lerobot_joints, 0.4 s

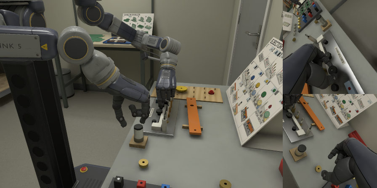R joints 88 92 -96 119 89 -47 0, 407 -272 137, -1 1 -100, 86 51 0, 20, tips 15 22 124, 15 72 125, 6 43 74, -10 40 66, -21 39 59. L joints 40 60 -87 91 86 -65 -46, 435 38 33, 0 0 -100, 0 100 0, 10, tips 16 -30 124, 15 -64 125, 7 -45 62, -10 -43 56, -22 -42 50. Torso joints 567. Base. Camera 545 -718 426, -22 88 -42, 97 24 -2
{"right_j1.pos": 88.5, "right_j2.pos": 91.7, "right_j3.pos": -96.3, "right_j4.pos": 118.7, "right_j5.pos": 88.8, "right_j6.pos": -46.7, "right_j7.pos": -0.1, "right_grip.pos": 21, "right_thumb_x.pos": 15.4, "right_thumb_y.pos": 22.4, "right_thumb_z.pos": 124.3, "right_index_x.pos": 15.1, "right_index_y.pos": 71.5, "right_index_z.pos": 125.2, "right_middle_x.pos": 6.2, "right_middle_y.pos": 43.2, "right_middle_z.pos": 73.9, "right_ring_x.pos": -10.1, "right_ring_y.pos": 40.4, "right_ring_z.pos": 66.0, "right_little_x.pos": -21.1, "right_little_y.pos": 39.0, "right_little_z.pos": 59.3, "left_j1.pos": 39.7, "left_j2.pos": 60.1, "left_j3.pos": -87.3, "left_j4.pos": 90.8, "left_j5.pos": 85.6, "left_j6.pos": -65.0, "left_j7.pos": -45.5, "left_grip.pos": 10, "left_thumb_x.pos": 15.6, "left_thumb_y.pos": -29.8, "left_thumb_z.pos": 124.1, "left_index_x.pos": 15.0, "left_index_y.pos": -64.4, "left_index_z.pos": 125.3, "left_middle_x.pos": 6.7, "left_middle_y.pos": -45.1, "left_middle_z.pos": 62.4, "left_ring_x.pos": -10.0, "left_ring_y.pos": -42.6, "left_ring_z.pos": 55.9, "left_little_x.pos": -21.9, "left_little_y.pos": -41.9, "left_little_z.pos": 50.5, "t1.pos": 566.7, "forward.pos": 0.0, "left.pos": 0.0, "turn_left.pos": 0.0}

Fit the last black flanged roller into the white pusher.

{"right_j1.pos": 88.4, "right_j2.pos": 91.7, "right_j3.pos": -96.3, "right_j4.pos": 118.7, "right_j5.pos": 88.8, "right_j6.pos": -46.7, "right_j7.pos": -0.1, "right_grip.pos": 21, "right_thumb_x.pos": 15.3, "right_thumb_y.pos": 22.4, "right_thumb_z.pos": 124.3, "right_index_x.pos": 15.3, "right_index_y.pos": 71.6, "right_index_z.pos": 125.1, "right_middle_x.pos": 6.4, "right_middle_y.pos": 43.3, "right_middle_z.pos": 74.2, "right_ring_x.pos": -10.1, "right_ring_y.pos": 40.4, "right_ring_z.pos": 65.8, "right_little_x.pos": -21.2, "right_little_y.pos": 39.1, "right_little_z.pos": 58.8, "left_j1.pos": 39.9, "left_j2.pos": 60.0, "left_j3.pos": -87.4, "left_j4.pos": 90.7, "left_j5.pos": 85.5, "left_j6.pos": -64.9, "left_j7.pos": -45.8, "left_grip.pos": 16, "left_thumb_x.pos": 15.5, "left_thumb_y.pos": -25.3, "left_thumb_z.pos": 124.1, "left_index_x.pos": 14.9, "left_index_y.pos": -69.3, "left_index_z.pos": 125.4, "left_middle_x.pos": 6.7, "left_middle_y.pos": -44.7, "left_middle_z.pos": 62.7, "left_ring_x.pos": -10.1, "left_ring_y.pos": -42.8, "left_ring_z.pos": 55.8, "left_little_x.pos": -21.5, "left_little_y.pos": -41.9, "left_little_z.pos": 50.4, "t1.pos": 566.7, "forward.pos": -0.2, "left.pos": -0.2, "turn_left.pos": 0.0}
